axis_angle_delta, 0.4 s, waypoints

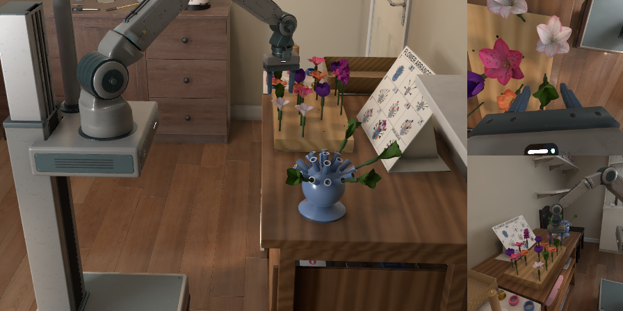R 559 347 153, -1 1 -100, -98 -22 1, 61. Base. Camera 482 -1599 889, -4 89 -45, 100 4 0

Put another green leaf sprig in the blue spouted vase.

position: 0.0 -0.1 -0.6; rotation: 0.53 -0.85 0.06 0.1; gripper: 6.0
base: 0.0 0.0 0.0
